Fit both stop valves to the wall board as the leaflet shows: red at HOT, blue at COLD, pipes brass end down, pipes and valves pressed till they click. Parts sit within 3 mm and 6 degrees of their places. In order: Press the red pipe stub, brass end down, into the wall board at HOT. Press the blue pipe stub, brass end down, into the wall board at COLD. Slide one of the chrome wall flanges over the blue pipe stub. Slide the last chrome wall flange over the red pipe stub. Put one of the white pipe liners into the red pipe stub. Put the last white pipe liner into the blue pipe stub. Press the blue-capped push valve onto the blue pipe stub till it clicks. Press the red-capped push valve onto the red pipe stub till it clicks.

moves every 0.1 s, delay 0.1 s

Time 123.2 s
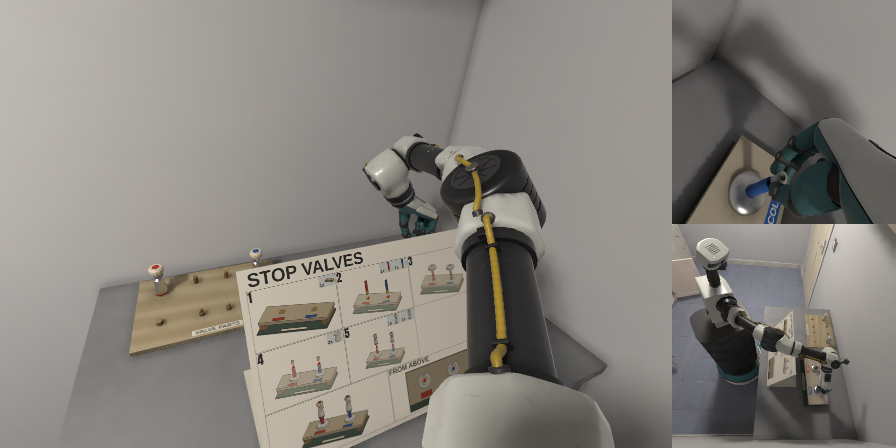C529 R555604423507600498591495540005t515537625i524557625m507557625r490540565l478539558e549538338 E445526

R499502498
R500503498
R501503497
R500503496
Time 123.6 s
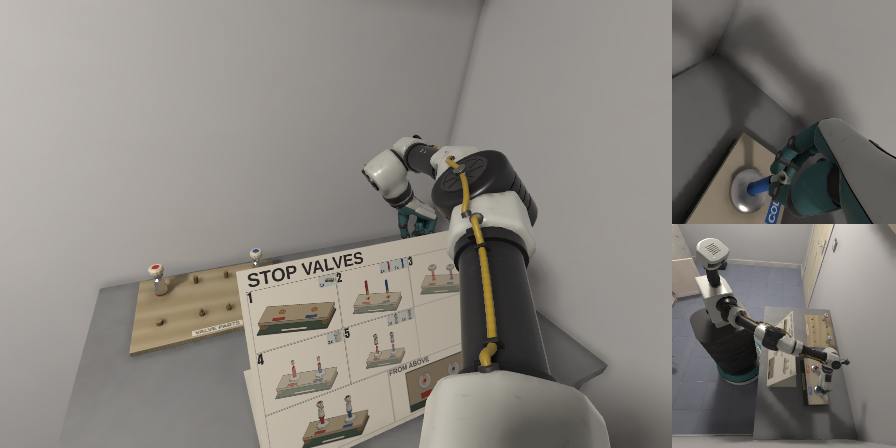C529 R555605423507600496591496541005t515537625i524557625m507557625r490540565l478539558e547539338 E445526

R500502497
hold
hold
hold
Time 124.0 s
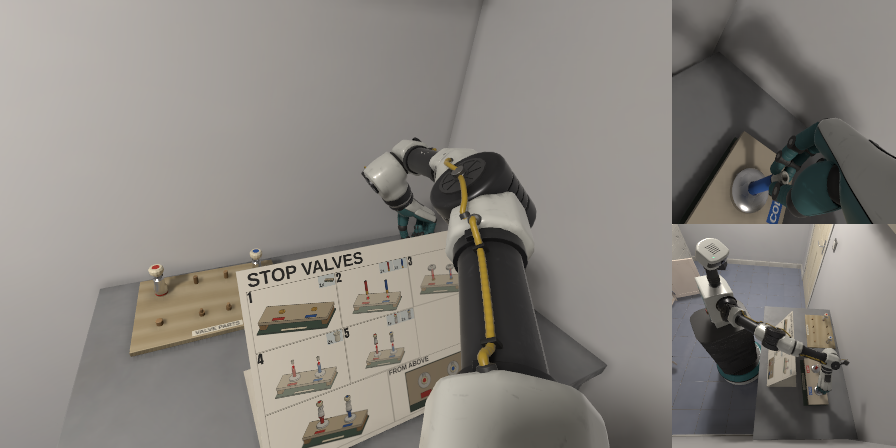C529 R555607424507600496591496541005t515537625i524557625m507556625r490540565l478539558e547539339 E445526

R500496497
R500492497
R500492497
hold
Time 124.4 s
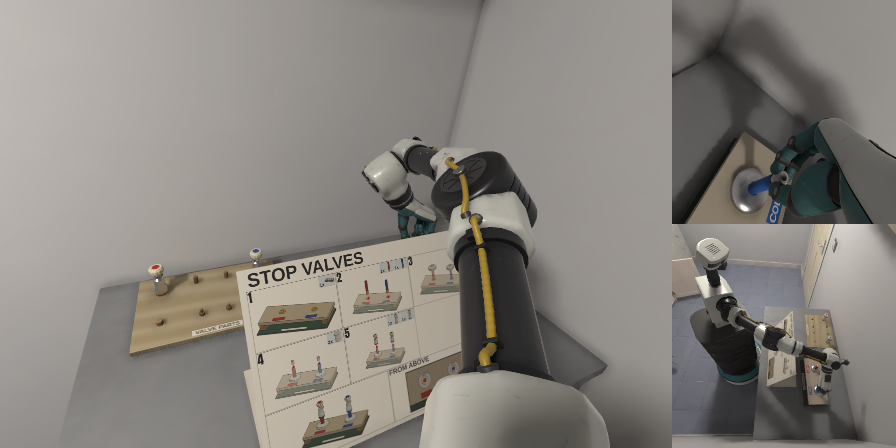C529 R555606423507600496591496541005t515537625i524557625m507556625r490540565l478539558e547539338 E445526

hold
hold
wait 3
R501498496
hold
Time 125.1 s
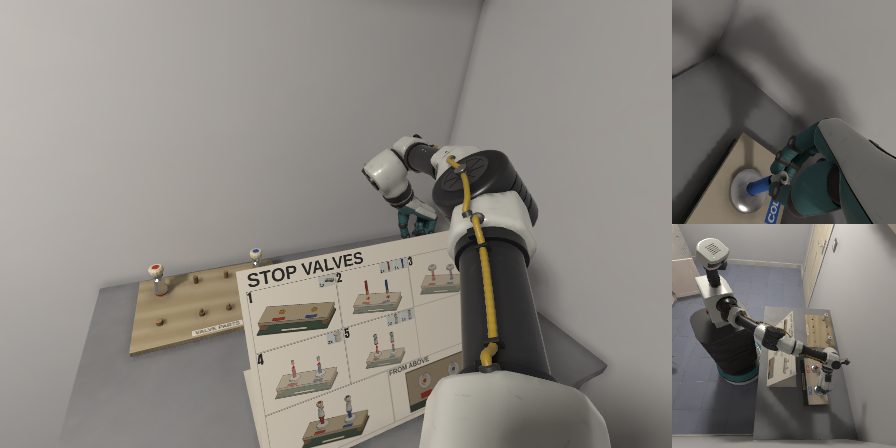C529 R555605423507600496591496541005t515537625i524557625m507556625r490540565l478539558e547538338 E445526

hold
hold
R489493493501497503500
R478491489502494504500
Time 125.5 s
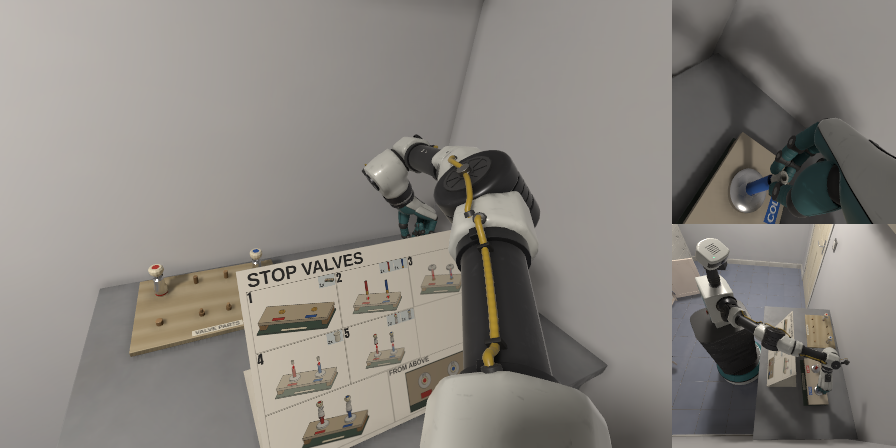C529 R555605423507600496591496541005t515537625i524557625m507556625r490540565l478539558e548538338 E445526

R470504485501491504500
R471522484498490500500
R474534487495491497500
R478533493493493494500
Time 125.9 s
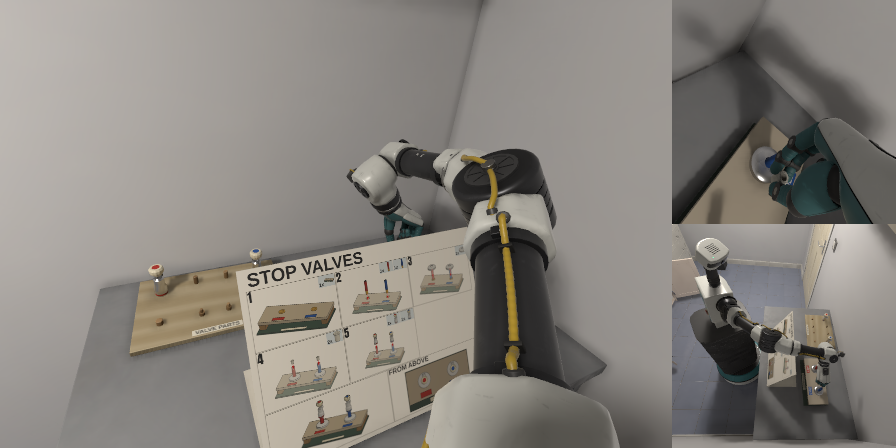C529 R544609419504600496586499551005t515537625i524557625m507556625r490540565l478539558e552537337 E445526

R484526496494496495500
R490518497497498497500
R496508497499499499500
R500502498
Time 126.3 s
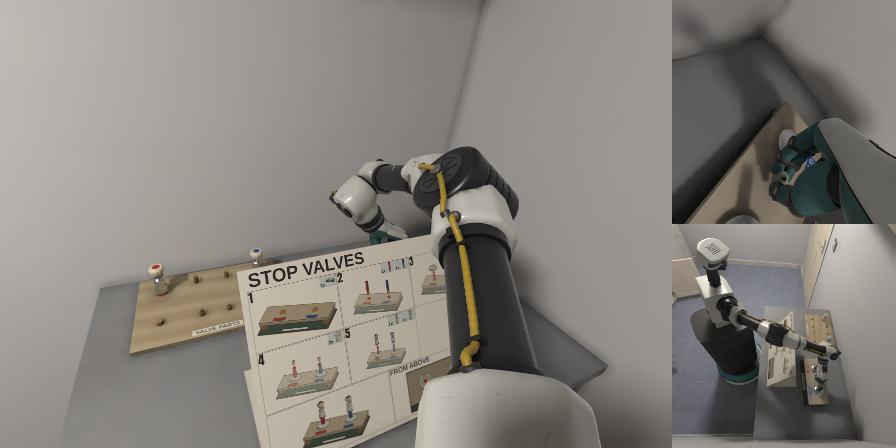C529 R539619417511599490583497556005t515537625i524557625m507556625r490540565l478539558e542538339 E445526

R501498498
hold
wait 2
R501502498500500501500
R501506498
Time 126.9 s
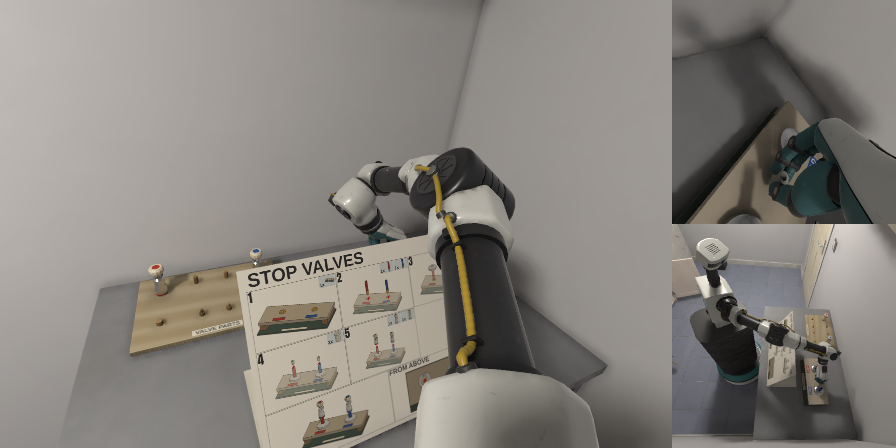C529 R539620417511599490583497556005t515537625i524557625m507556625r490540565l478539558e541539340 E445526

R501507498
R500504498
hold
hold
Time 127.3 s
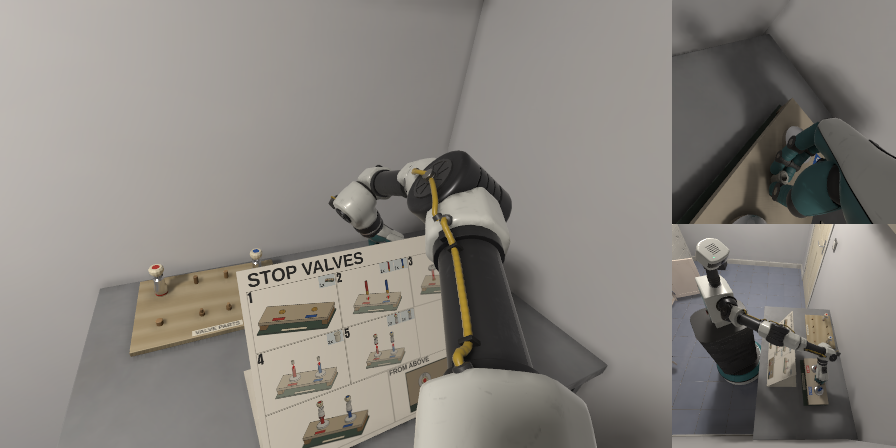C529 R539622417510599489583498556005t515537625i524557625m507556625r490540565l478539558e540540340 E445526

Rt500501499i500499500r500500499
R501499498t500501500m500499500r500500499
Rt500499500i500501500m500501500r500500501
Rt500497500i500504500m500504500r500500501
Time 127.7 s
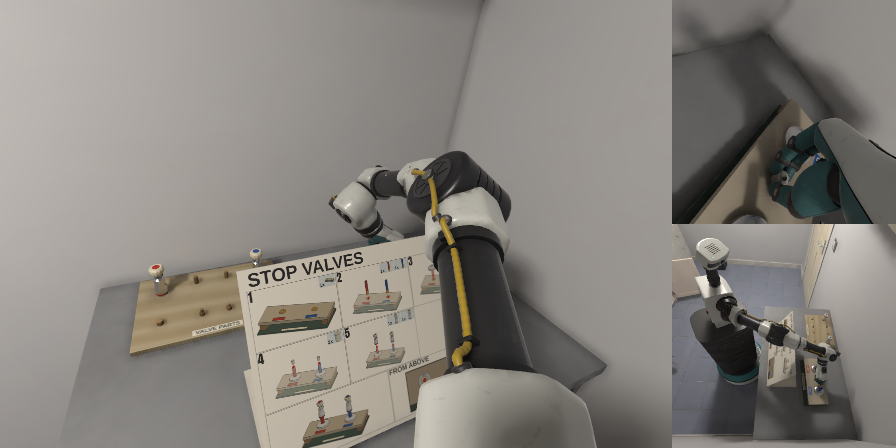C529 R539622418510599490583498556005t515536624i524557625m507557625r490540564l478539558e540540341 E445526

R500499497t500495500i500506500m500506500
R500497497t500490500i500510500m500509500l500500501
R500491497t501490500i500511501m500506500r500500501
R501483498t501492500i500506501m500502500
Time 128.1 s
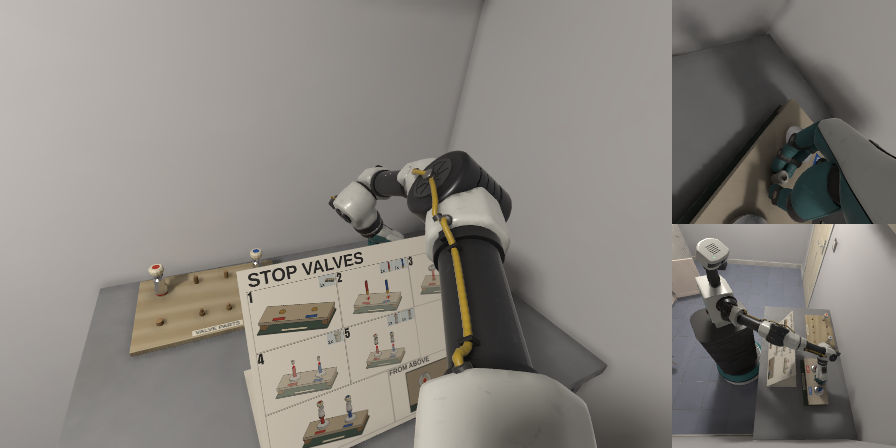C529 R539622417510599489583498556016t515532624i524563625m507563625r490540565l478539558e540540340 E445526

R501476498t500499500i500499500
R501474497t500502500i500496500
R500482497
R500491497
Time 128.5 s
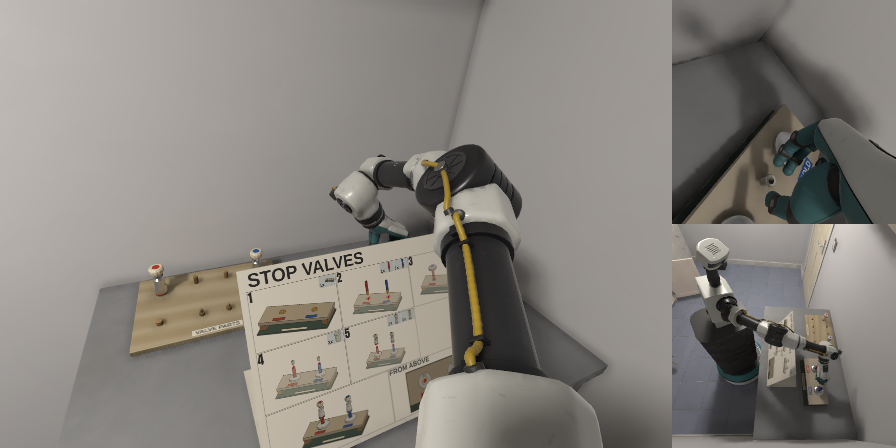C529 R539615417510599490583498556024t515526624i524567625m507565625r490540566l478539559e543537339 E445526

hold
hold
R501498498
hold
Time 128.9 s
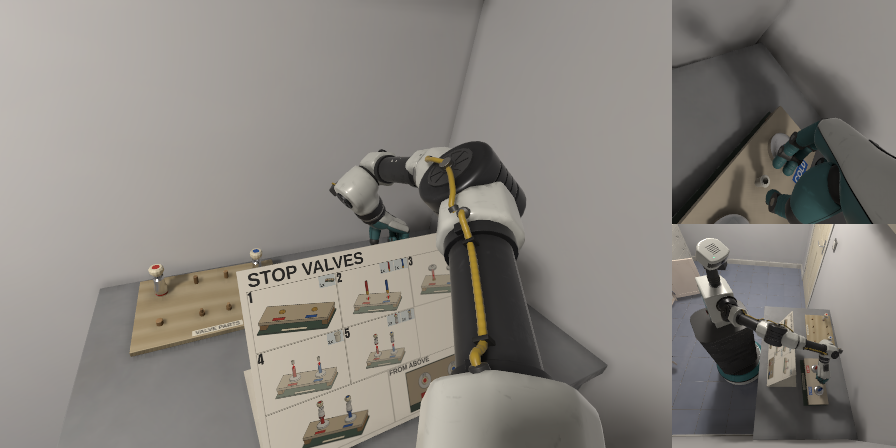C529 R539614417510599489583498556022t515528624i524565626m507565625r490540566l478539559e543536339 E445526

hold
R501498498
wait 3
R501507498504506503500
R502516498508512506500
R503521498509514507500
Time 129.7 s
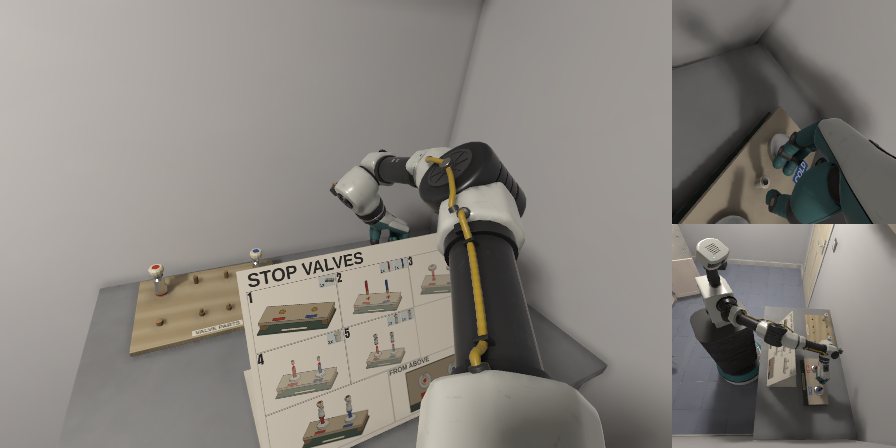C529 R539614417509599491584498554022t515528624i524565626m507565625r490540566l478539559e543537339 E445526

R502516497507511506500
R501509497504506504500
R500502497
R500498498501501500500
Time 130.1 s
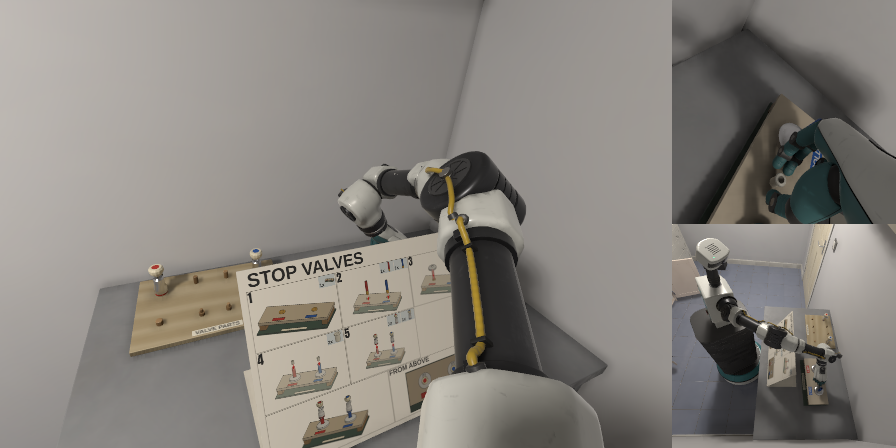C529 R539622418500600499591500541022t515528624i524565626m507565625r490540566l478539559e544539339 E445526

hold
hold
hold
Rt500504500i500494500m500495500
hold
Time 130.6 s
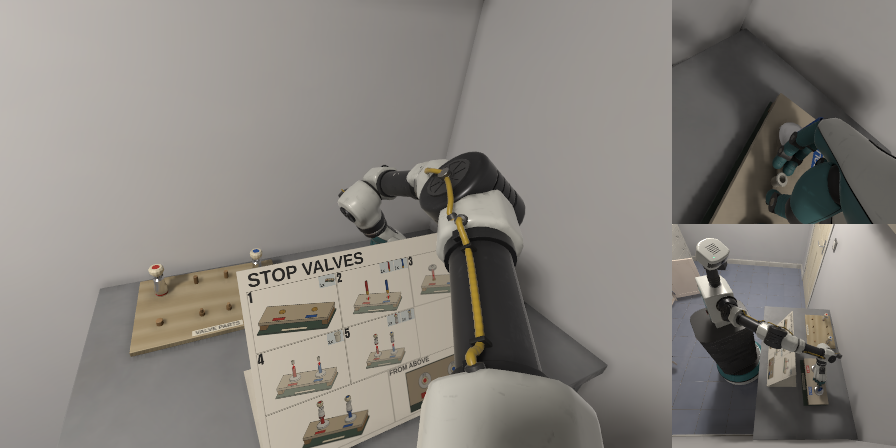C529 R539622418500600500592500540022t515528624i524565626m507565625r490540566l478539559e544539339 E445526

Rt500504500i500494500m500494500
Rt500504500i500494500m500494500
Rt500504500i500494500m500494500
Rt499504500i500493500m500494500
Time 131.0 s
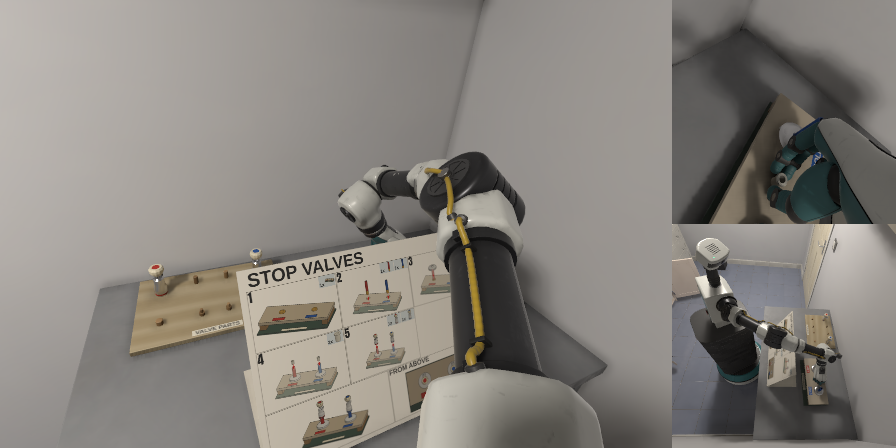C529 R539622418500600500592500540010t516533624i524558626m507558626r490540566l478539559e544539339 E445526

Rt499500500
Rt500501499i500499499m499499499l501500500
Rr500500499l501500499
hold
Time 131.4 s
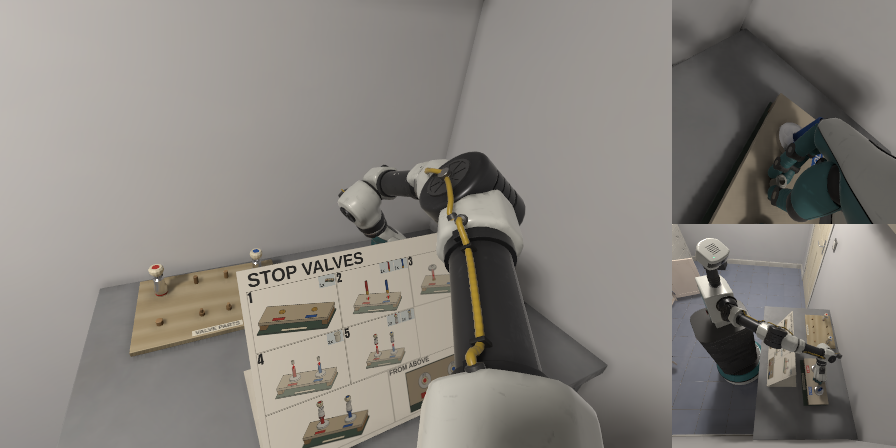C529 R539622418500600500592500540005t515533625i524552626m507554626r490540566l478539559e544539339 E445526

Rr500500498
Rt500502500
hold
R501496498500499500500
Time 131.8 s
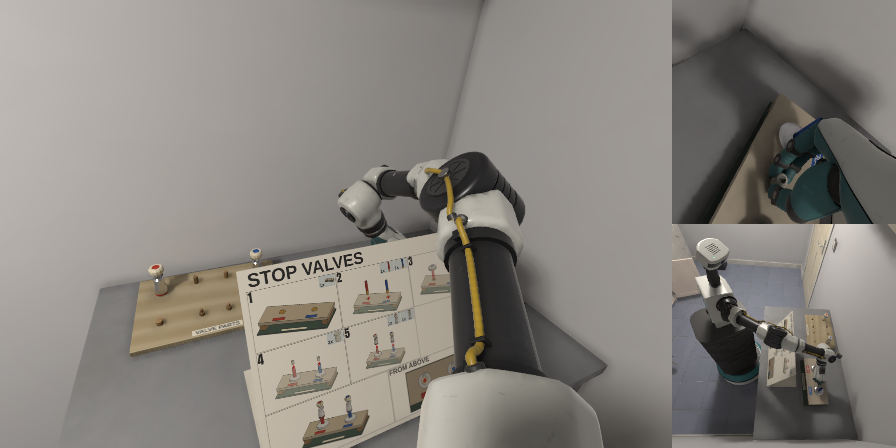C529 R539622418500600500592500540005t515534624i524554626m506555625r490540564l479539558e544539339 E445526

R505485499500498500500
R510471501499497500500
R516456503499496500500
R521450505499495499500
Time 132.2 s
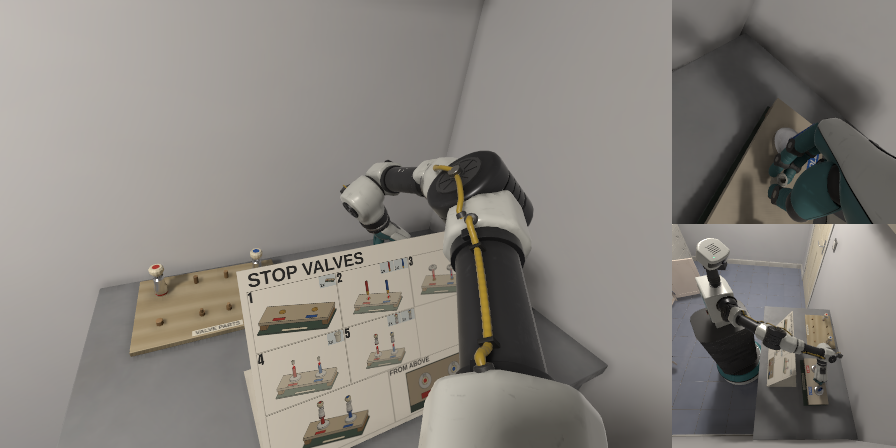C529 R541617418500600500591500542005t515534624i524554626m506555625r490540564l479539558e547538338 E445526

R529460508498495496500
R534477510497496493500
R528494508497498493500
R518502505498499495500
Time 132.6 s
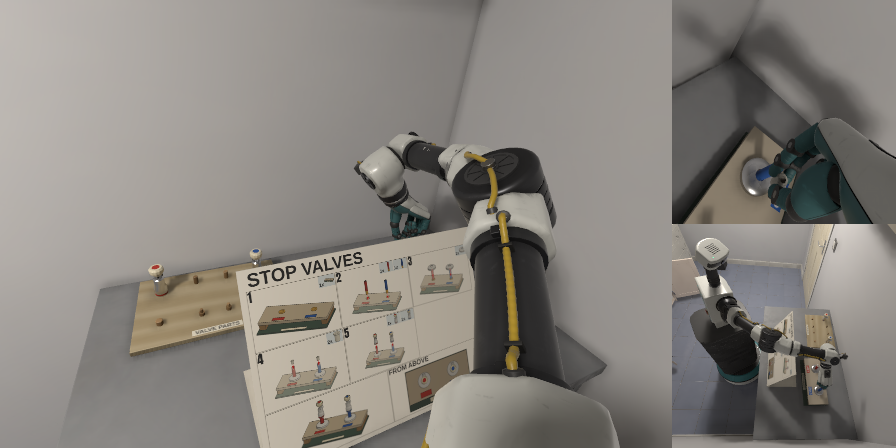C529 R551603422504600497588498548005t515534624i524554626m506555625r490540564l479539558e551537337 E445526

R507503501
hold
hold
hold
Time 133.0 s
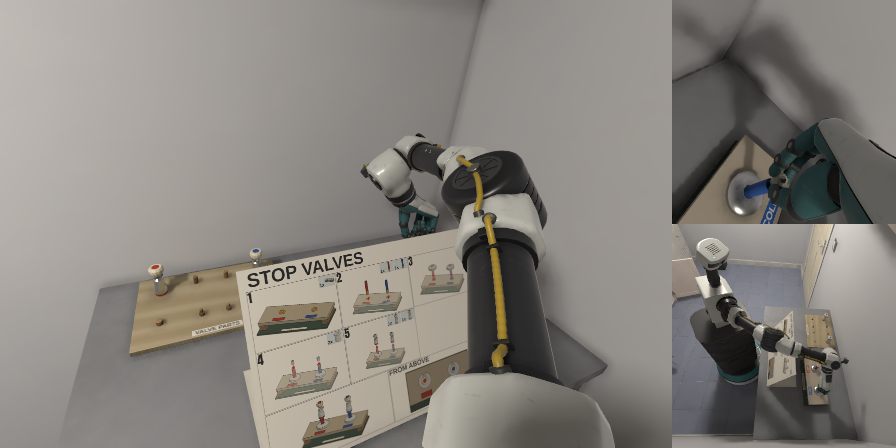C529 R556604424508600495587495549005t515534624i524554626m506555625r490540564l479539558e550538337 E445526

hold
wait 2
R500499497
hold
hold
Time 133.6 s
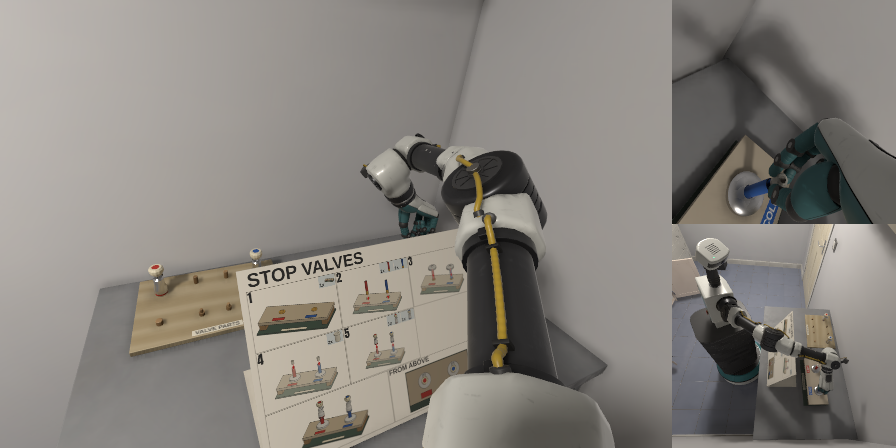C529 R556604424509600495587495549005t515534624i524554626m506555625r490540564l479539558e550538337 E445526

hold
R499499497501500499500
R498500496
hold
R500499497501500500500
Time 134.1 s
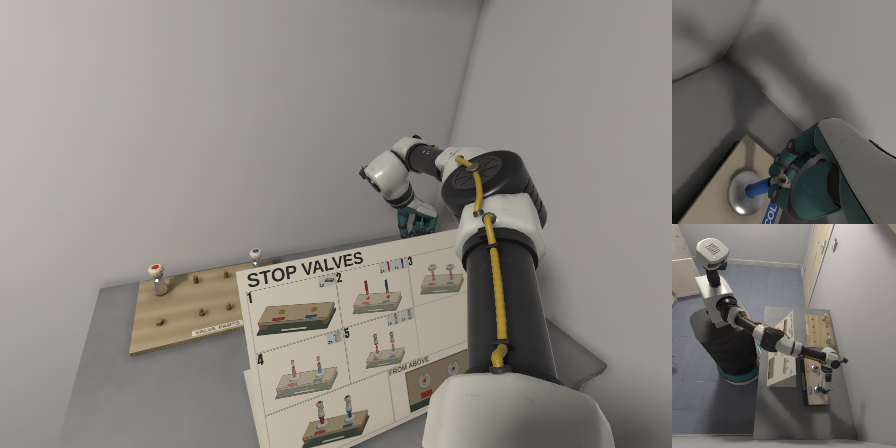C529 R555605424510599496587494549005t515534624i524554626m506555625r490540564l479539558e550538337 E445526

hold
hold
hold
R500499497
hold
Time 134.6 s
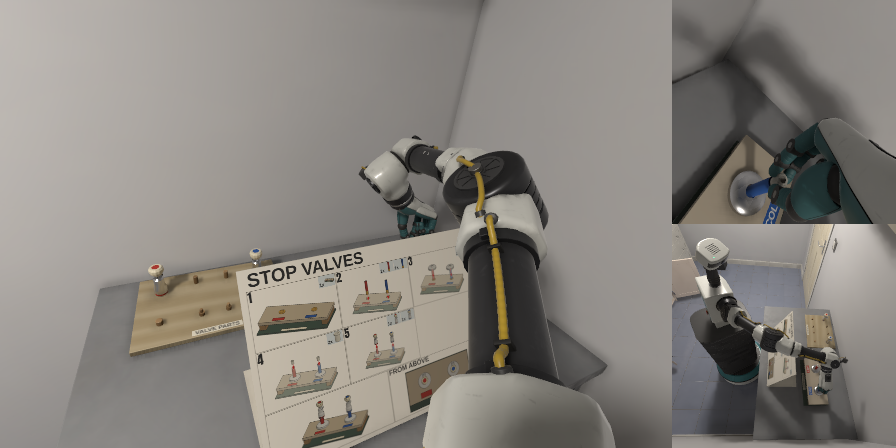C529 R555605424510599496587493549005t515534624i524554626m506555625r490540564l479539558e550538337 E445526

R501500497
R501501497
R501502497
R500502497
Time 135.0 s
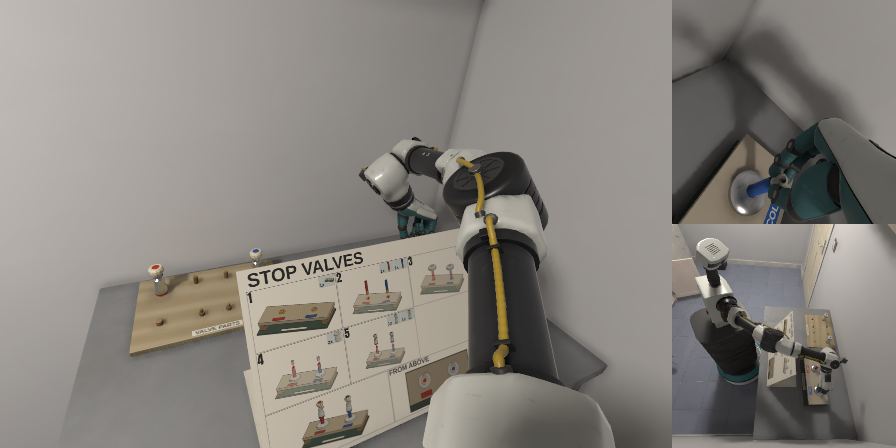C529 R555606424510599497587493549005t515534624i524554626m506555625r490540564l479539558e550538337 E445526

hold
hold
hold
R500496497
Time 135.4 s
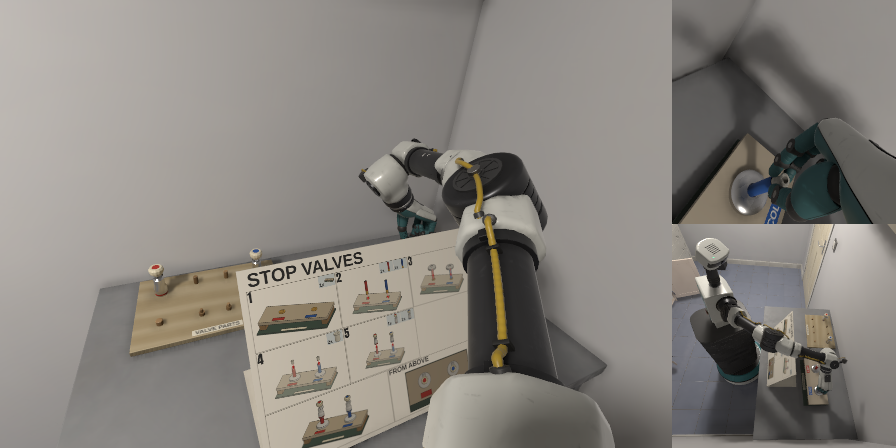C529 R555606424510599497587493549005t515534624i524554626m506555625r490540564l479539558e550539338 E445526

R500492497
hold
hold
hold
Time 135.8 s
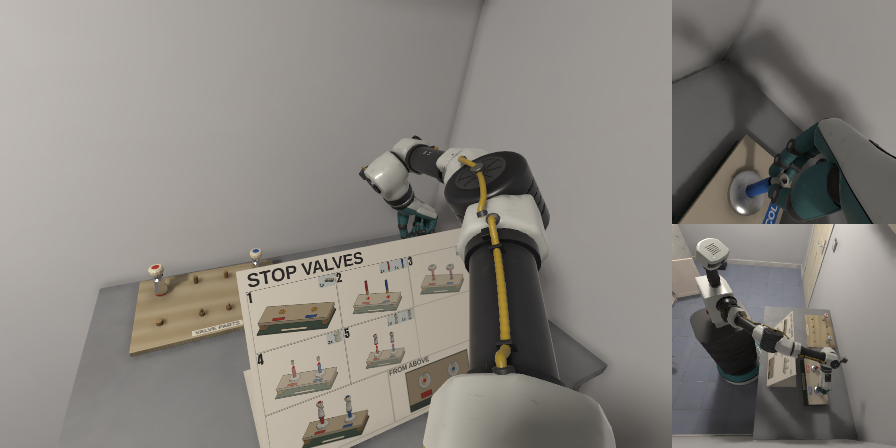C529 R555605423510599497587493549005t515534624i524554626m506555625r490540564l479539558e550538337 E445526

R494493492499497503500
R486490486499494505500
R477499481499489506500
R473512481498487503500
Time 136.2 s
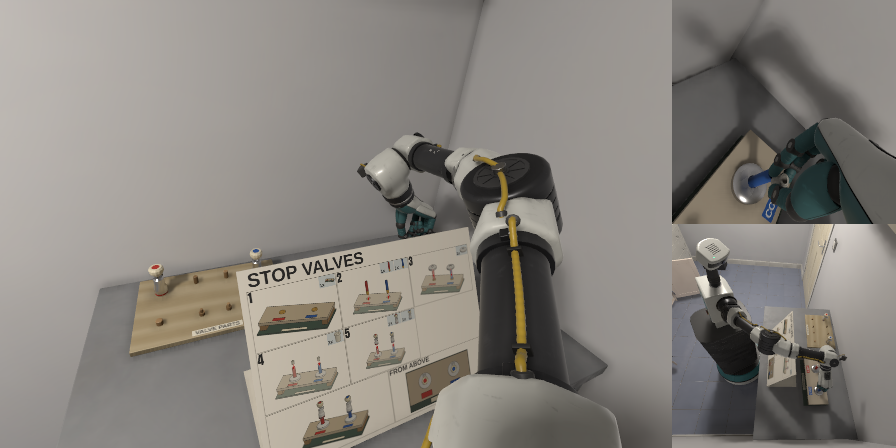C529 R552603421506600496585497553005t515534624i524554626m506555625r490540564l479539558e554538336 E445526

R476522487496488498500
R483524494495491493500
R484524500495493490500
R483523502495493491500
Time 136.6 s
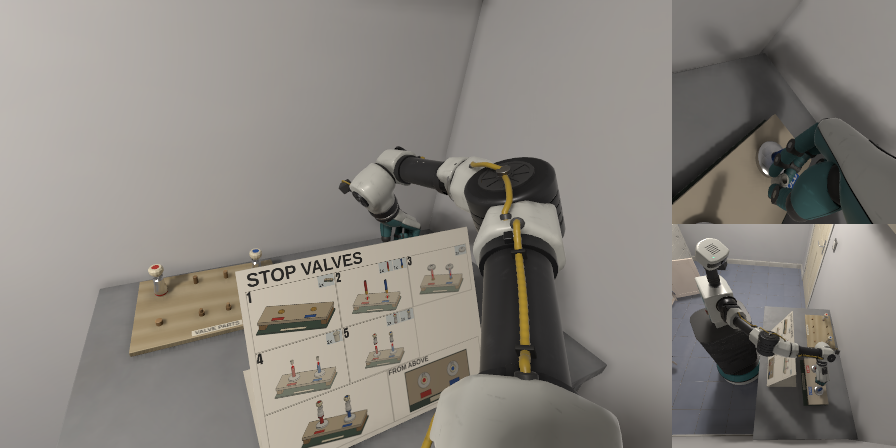C529 R543612417510599492576497565005t515534624i524554626m506555625r490540564l479539558e555539336 E445526

R486519501497495493500
R491514499498497497500
R497507498
hold
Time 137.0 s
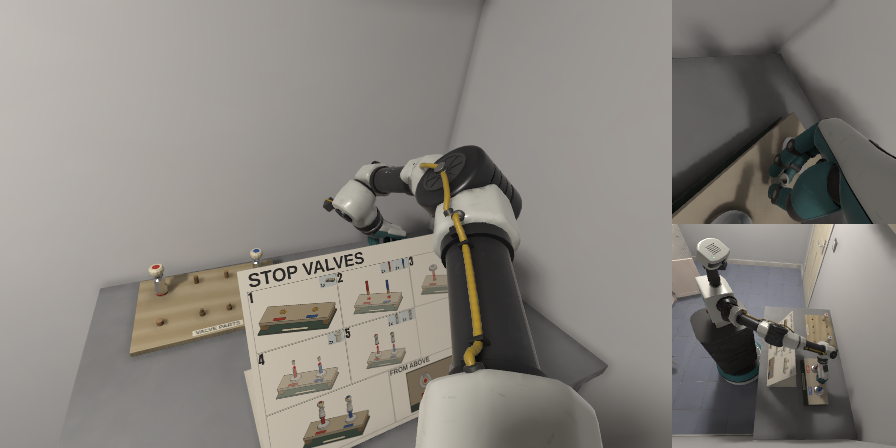C529 R539619418519597488572494570005t515534624i524554626m506555625r490540564l479539558e543538339 E445526

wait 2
R500498498
hold
R501500498
R501504498501499502500
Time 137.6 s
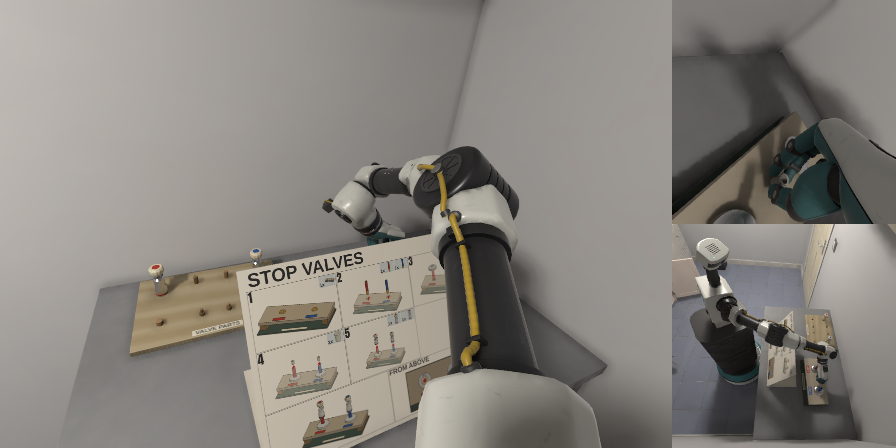C529 R539620418519598488572495570005t515534624i524554626m506555625r490540564l479539558e542538340 E445526

R501506498
R501505498
R500502498
hold
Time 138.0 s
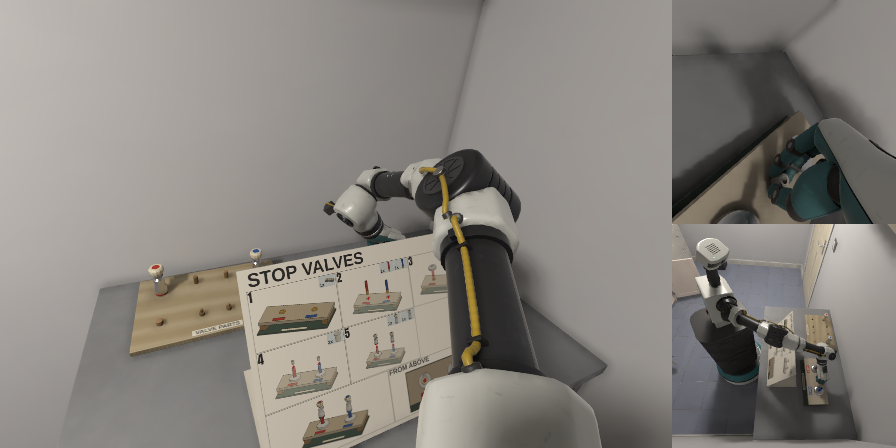C529 R539622418517598489571495570005t515534624i524553625m506555625r490540564l479539558e542539340 E445526

hold
R500500497
R500499497t500501500m500499500
Rt500499500i500501500m500501500
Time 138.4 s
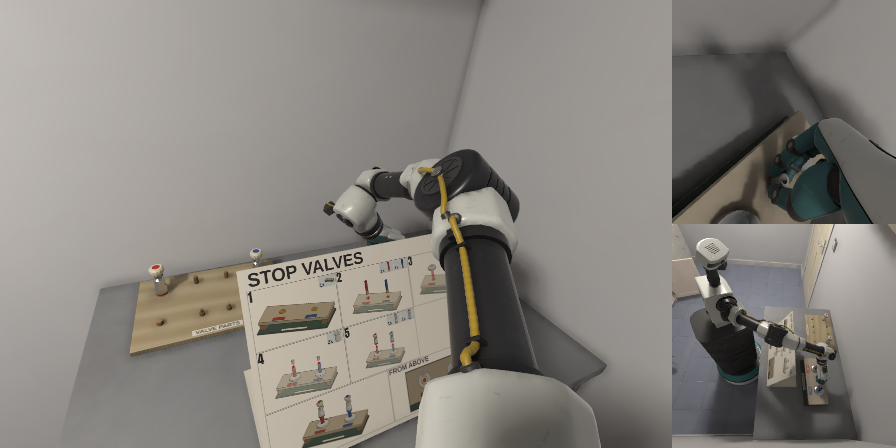C529 R539622418517598490571495570005t515534624i524554625m506555625r490540564l479539558e542539340 E445526

Rt500497500i500503500m500504500
Rt500494500i500506500m500506500
R501497498t500491500i501513500m500509500r500500501l500500501
R501491498t500491500i501514500
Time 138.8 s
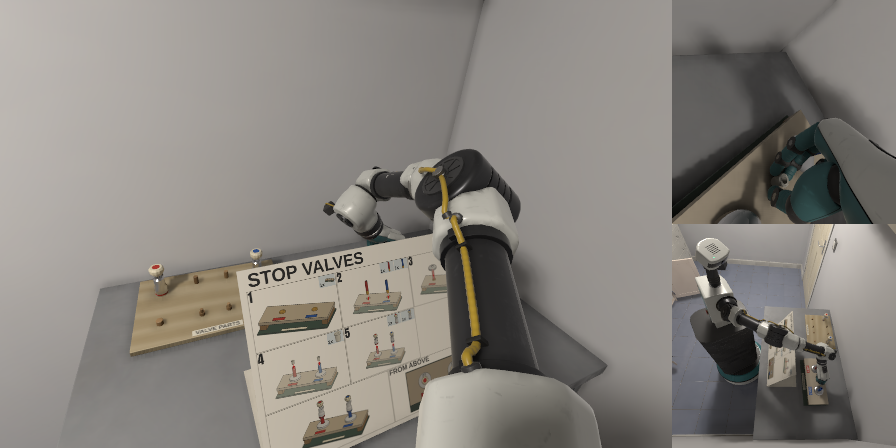C529 R539622418517598489571495570012t515531624i524557625m506560625r490540564l479539558e542539340 E445526

R501483498t500493500i500509500r500500502
R500476497t500501500i499501500
R500475497t500504500i499497500
R500482497
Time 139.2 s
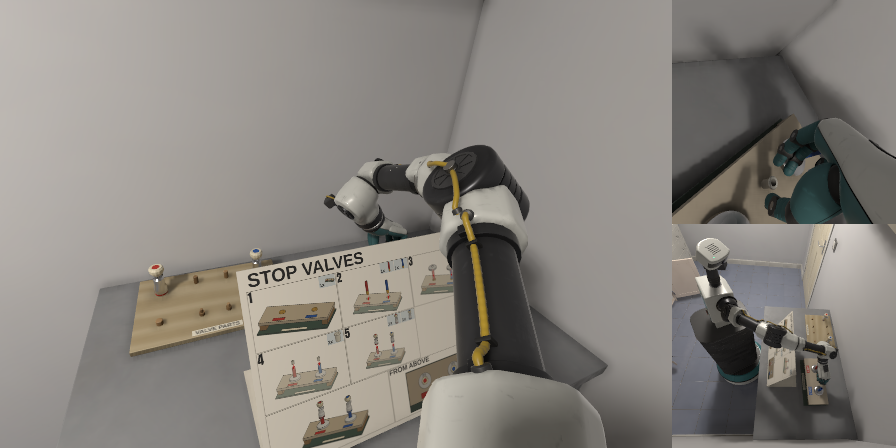C529 R539616418517598489571495570026t515525624i524567625m506565625r490540566l479539559e544537339 E445526

R501491498
hold
hold
hold
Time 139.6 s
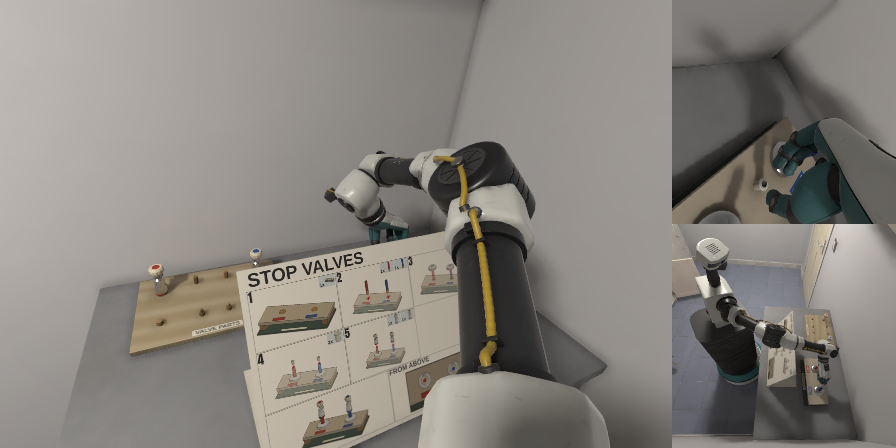C529 R539613418517598489571495570022t515528624i523565625m506565625r490540566l479539559e545536338 E445526

R501503497503507503500
R502508496506514506500
R502513496507518508500
R502513497507518508500
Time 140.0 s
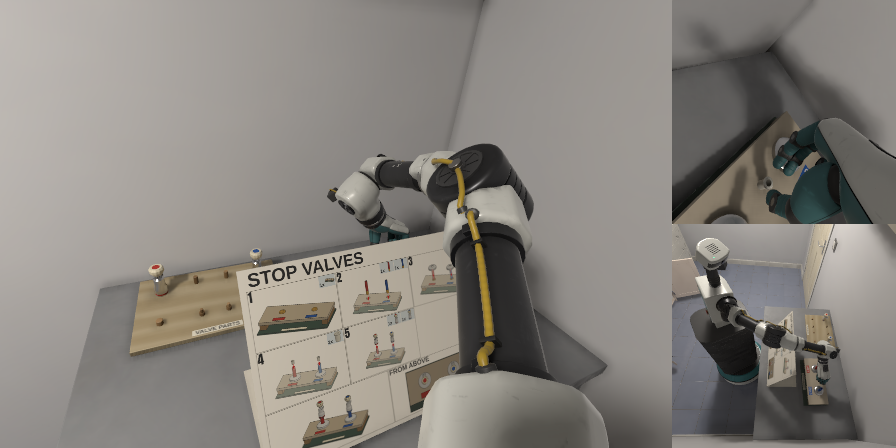C529 R539616418511599492579496561022t515528624i523565625m506565625r490540566l479539559e545537338 E445526

R502512497507518508500
R502510497506516507500
R501506497504511504500
hold
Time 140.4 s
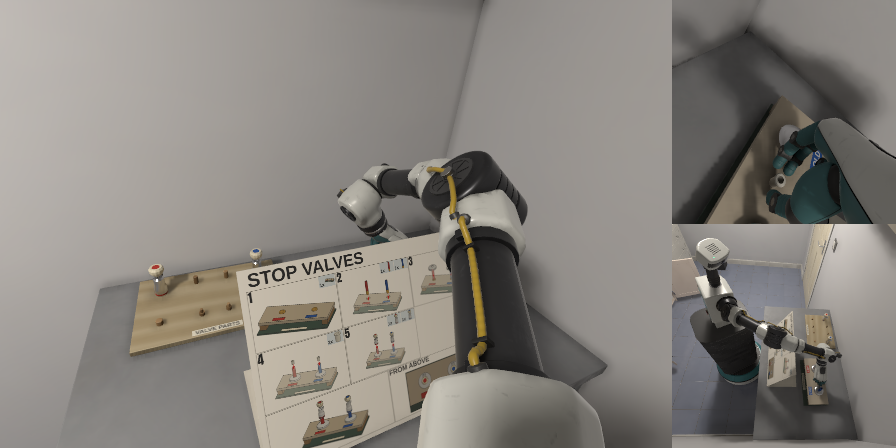C529 R539621418501600499591500542022t515528624i523565625m506565625r490540566l479539559e544539339 E445526

hold
hold
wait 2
Rt500504500i500496500m500495500
hold
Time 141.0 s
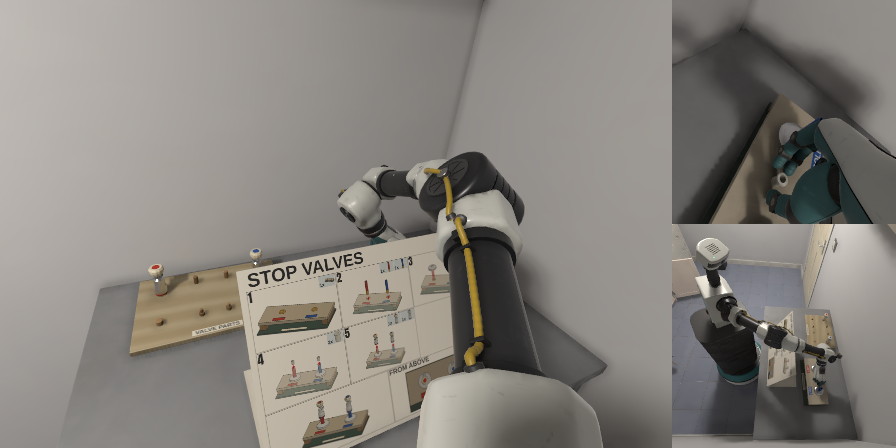C529 R539622418500600500592500540022t515528624i523565625m506565625r490540566l479539559e544540340 E445526

Rt500504500i500496500m500495500
Rt500504500i500496500m500495500
Rt500504500i500496500m500495500
Rt500504500i500496500m500494499
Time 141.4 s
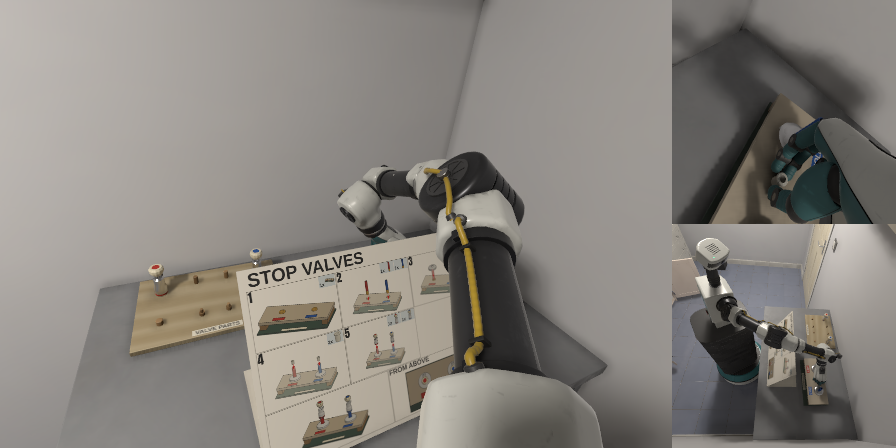C529 R539622418500600500592500540010t515533624i523559625m506558626r490540566l479539559e544540340 E445526

Rt500504500i500496500m500494499
Rt499500500i500496500m500495500
Rt500502500i500499500m501500500
Rt500503499i500501500m500501499r500500499
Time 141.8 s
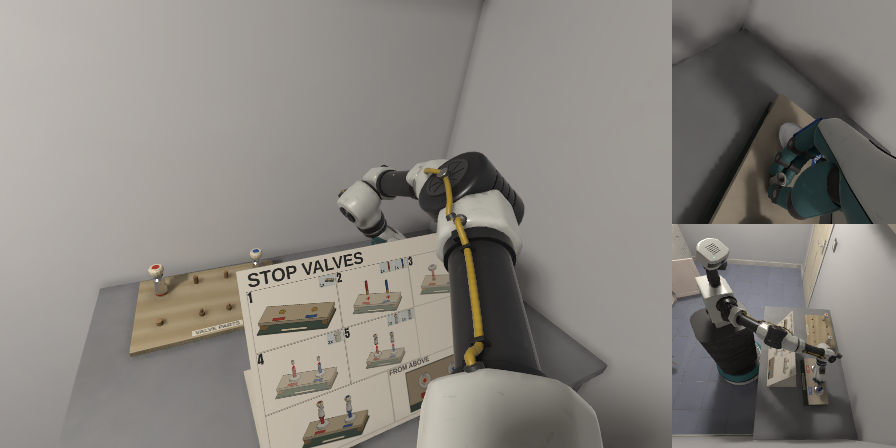C529 R539622418500600500592500540005t515534625i524556626m506553626r490540566l479539559e544540340 E445526

Rl500500499
Rm500499499r500501498
Ri500499499
hold
